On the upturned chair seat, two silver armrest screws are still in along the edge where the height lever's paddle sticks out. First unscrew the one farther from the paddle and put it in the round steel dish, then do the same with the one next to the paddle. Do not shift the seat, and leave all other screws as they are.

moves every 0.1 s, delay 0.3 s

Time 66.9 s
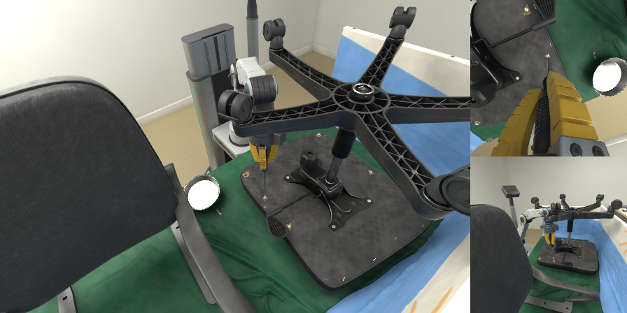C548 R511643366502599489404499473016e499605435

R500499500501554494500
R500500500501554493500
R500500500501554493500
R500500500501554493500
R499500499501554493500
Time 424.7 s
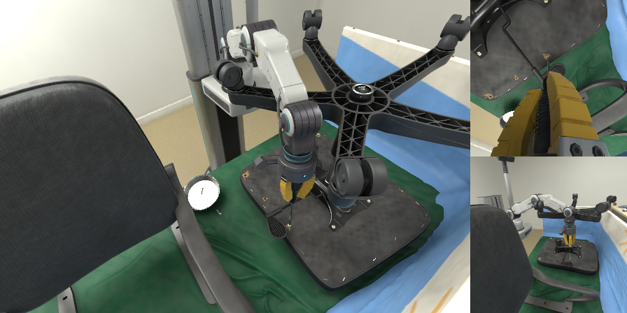C548 R528641335502600493510493401016e511566403

R500500500502554496500
R499500501502554496500
R499499500501554496500
R500499500501554497500
R500499500501555497500
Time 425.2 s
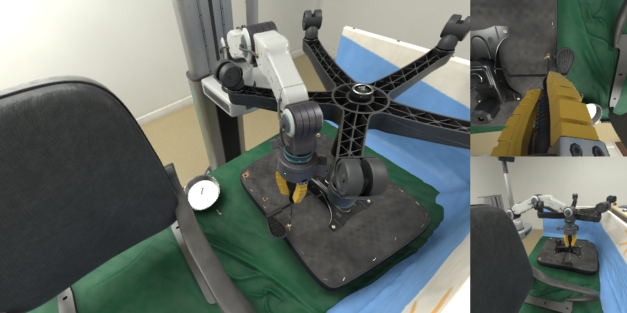C548 R528641335502600494421497439016e511567402

R500499500501555497500
R500500501501554497500
R500500501501554497500
R500500500501554497500
R499499500501554497500
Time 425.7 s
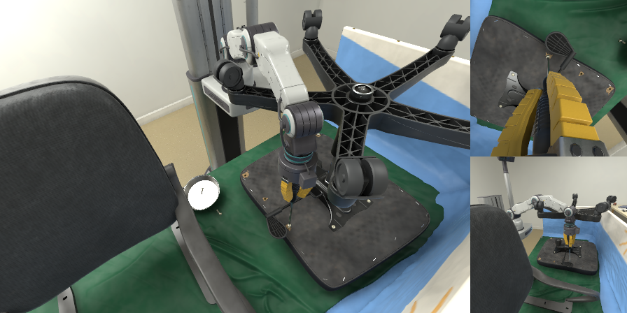C548 R528641335501600494407504536016e511567402

R499500501500554497500
R499499501500555496500
R500499500500551497500
R500499500500532498500
hold
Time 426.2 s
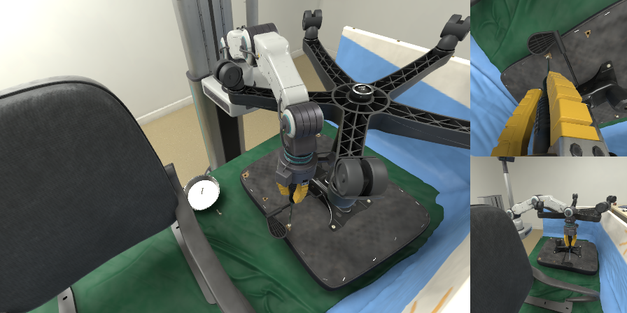C548 R528641335501600494482506598016e511567402

hold
R500499500500500500500
hold
hold
R499501501
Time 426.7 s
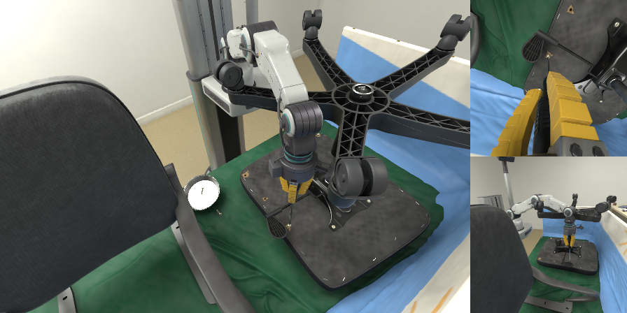C548 R528641335502600493531506595016e511566402

R499502501
R499504500
R500505500500497500500
R500504500500477502500
R500503500500456503500
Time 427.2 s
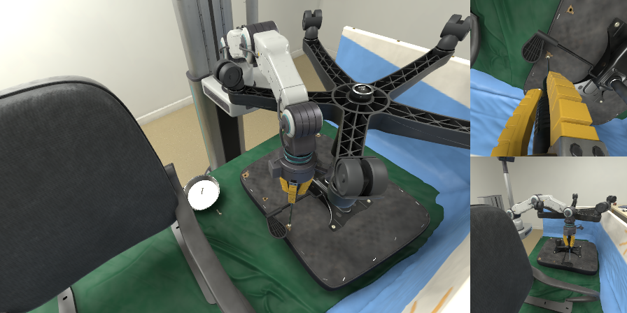C548 R528642335502600493531506595016e511566402

R500503500499446504500
R500503501499444504500
R500503501499444504500
R500503500500444504500
R499503500500443504500
